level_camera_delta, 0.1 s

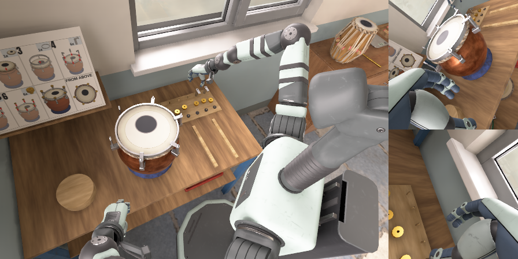R 114 803 796, 0 100 0, -82 0 57, 46, tips 13 10 105, 20 69 106, 5 69 105, -8 34 55. L -105 689 132, 3 100 0, 9 0 -100, 43, tips 13 -12 105, 20 -67 105, 5 -67 105, -8 -34 55. Base. Camera 1012, 11 83 54, 99 -13 0

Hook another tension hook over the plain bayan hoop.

R517541539500527500501t500500500i500500500m500500500r500500500 L500500500500500500499t500500500i500500500m500499500r500500500
